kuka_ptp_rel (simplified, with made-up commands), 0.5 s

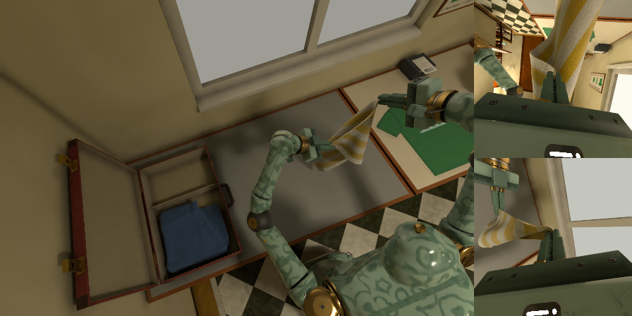R joints 158 20 -73 66 -131 118 -84, 577 -104 574, 76 20 -61, 63 1 78, 3. L joints 105 17 -47 73 149 -96 -17, 584 -25 337, -19 -90 -40, 97 -24 8, 3. Torso joints 142. Base. Camera 324 379 1110, 41 -8 -91, -34 -94 -7

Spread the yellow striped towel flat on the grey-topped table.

R: PTP_REL {A1 -0.78, A2 0.37, A3 -0.12, A4 -0.48, A5 0.03, A6 -0.91, A7 -0.54}
R: GRIP(0.0)
L: PTP_REL {A1 2.82, A2 3.34, A3 -0.53, A4 1.82, A5 -3.16, A6 -1.49, A7 1.02}
L: GRIP(0.0)
